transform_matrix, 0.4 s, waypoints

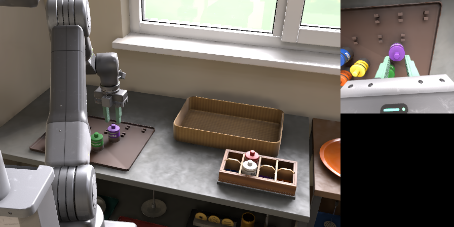R 654 56 96, 0 0 -100, -18 -98 0, 34. Base. Camera -540 -289 858, 85 9 -51, 11 -99 0
matrix: 0.984 -0.180 0.001 0.654 -0.180 -0.984 -0.003 0.056 0.002 0.003 -1.000 0.096; gripper: 0.034
base: 0.000 0.000 0.000

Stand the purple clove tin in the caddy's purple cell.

matrix: 0.982 -0.187 0.003 0.655 -0.187 -0.982 -0.001 0.057 0.003 0.001 -1.000 0.074
